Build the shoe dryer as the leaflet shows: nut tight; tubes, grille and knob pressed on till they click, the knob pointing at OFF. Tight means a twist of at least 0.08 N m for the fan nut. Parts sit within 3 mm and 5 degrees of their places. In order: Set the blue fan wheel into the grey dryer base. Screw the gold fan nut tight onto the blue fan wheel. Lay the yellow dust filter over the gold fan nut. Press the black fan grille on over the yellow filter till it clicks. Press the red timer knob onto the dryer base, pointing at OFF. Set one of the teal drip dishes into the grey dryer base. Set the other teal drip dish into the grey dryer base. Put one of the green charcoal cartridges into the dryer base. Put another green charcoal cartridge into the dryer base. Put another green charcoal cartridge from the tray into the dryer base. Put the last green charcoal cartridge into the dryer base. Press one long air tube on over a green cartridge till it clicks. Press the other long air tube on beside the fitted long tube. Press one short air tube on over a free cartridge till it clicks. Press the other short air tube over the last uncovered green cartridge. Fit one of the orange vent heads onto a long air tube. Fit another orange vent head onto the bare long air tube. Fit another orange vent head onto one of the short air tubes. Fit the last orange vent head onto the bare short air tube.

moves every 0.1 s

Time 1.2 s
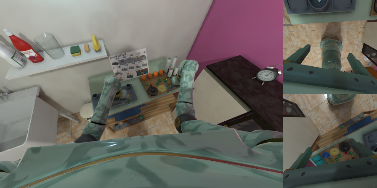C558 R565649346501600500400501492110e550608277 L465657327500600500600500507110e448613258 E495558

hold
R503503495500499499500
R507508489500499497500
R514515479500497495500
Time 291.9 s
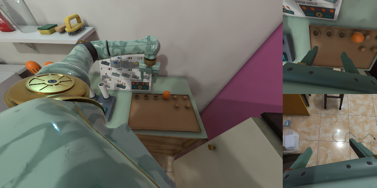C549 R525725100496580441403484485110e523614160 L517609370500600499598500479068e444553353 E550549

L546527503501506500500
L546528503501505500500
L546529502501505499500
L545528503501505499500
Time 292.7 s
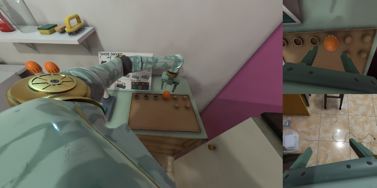C549 R525725100496580441403484485110e523614160 L550629372499600500594501467068e481567350 E550549

L505503502
hold
hold
L499507503
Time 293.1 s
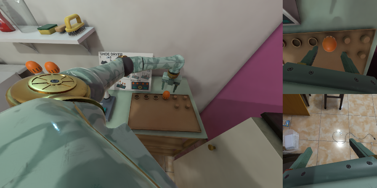C549 R525725100496580441403484485110e523614160 L550630372500600500594500467068e482567350 E550549

L499514505500500499500
L499520504
L499522501
L500523500
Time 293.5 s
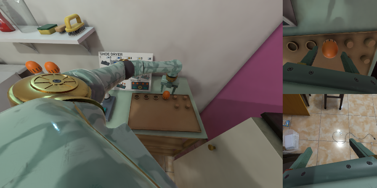C549 R525725100496580441403484485110e523614160 L550638373500600500594500467068e483571348 E550549

L500523500
L500521500
L500517500
L500509500
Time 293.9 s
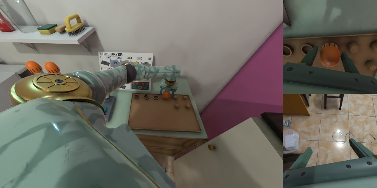C549 R525725100496580441403484485110e523614160 L550647373500600500594500467068e485575346 E550549

L500503500
hold
hold
L500499500500500500460
L500499500500500500460
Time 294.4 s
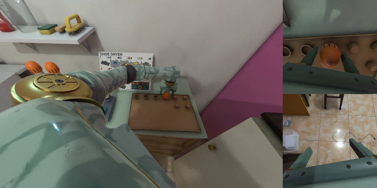C549 R525725100496580441403484485110e523614160 L550647374500600500594500467060e485575345 E550549

L500499500500500500460e501496502
L500500500500500500490
L500499500500500500490
L500500499500500500490
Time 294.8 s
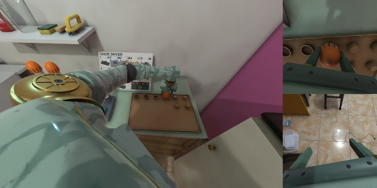C549 R525725100496580441403484485110e523614160 L550647374500600500594500467052e486574346 E550549

hold
hold
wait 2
L500490500
L500480500
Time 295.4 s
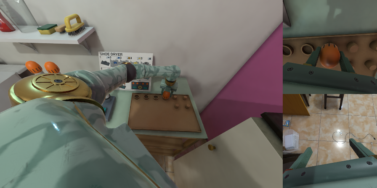C549 R525725099496580441403484485110e523614160 L550644374501600500594500467052e485574346 E550549

L499471500
L494467500
L479468499500498501500
L462473497500496502500
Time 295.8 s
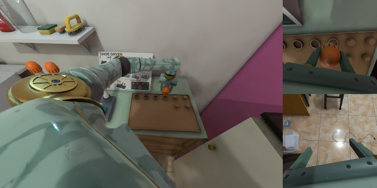C549 R525725100496580441403484485110e522614160 L545632373500600501595500469052e479568350 E550549

L451477496500495502500
L447478495499495502500
L447479495499494503500
L447479495500494503500
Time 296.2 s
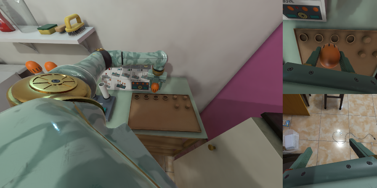C549 R525725100496580441403484485110e523614160 L524623371497600502597503476052e458561354 E550549

L447479495500494503500
L447479495500495503500
L448479495499495503500
L448478495499494502500
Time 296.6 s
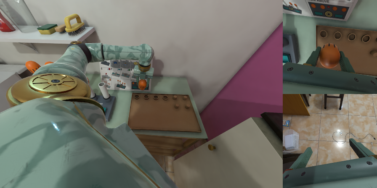C549 R525725100496580441403484485110e523614160 L502614369494600502598506483052e438553351 E550549

L447478496500494502500
L447478496500494503500
L448479495499494503500
L448479495499494502500
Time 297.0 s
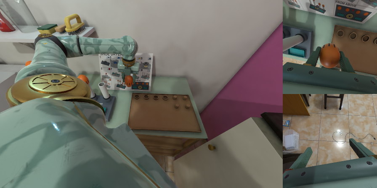C549 R525725100496580441403484485110e523614160 L481605368492600501599508492052e420544343 E550549

L447479496500495502500
L447478496500495503500
L448478496500494503500e469482467
L448479495500494503500e471484465
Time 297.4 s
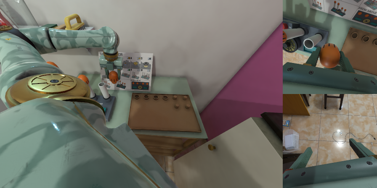C549 R525725100496580441403484485110e523614160 L459596366489599501599511500052e405535330 E550549

L449482496499495502500e475486465
L453487496499495502500e480488468
L466497497500496502500e487495478
L479504498e493498487
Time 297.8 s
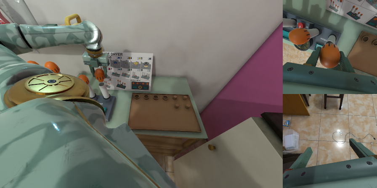C549 R525725100496580441403484485110e523614161 L443593364487599500599513505052e397531317 E550549

L491505500500499501500
hold
L500500500
hold
L500500499
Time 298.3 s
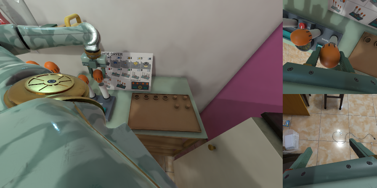C549 R525725100496580441403484485110e522614160 L441594364486599500599514506052e396530316 E550549

L501502499
L501504499
L501505499
L501506499501500499500
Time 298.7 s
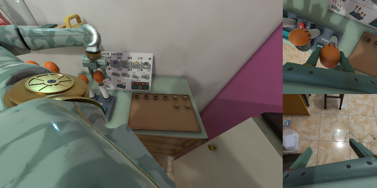C549 R525725099496580441403484485110e522614160 L441595364486599500599514506052e396531316 E550549

L501506499
L500505500
L500505500
L500505500
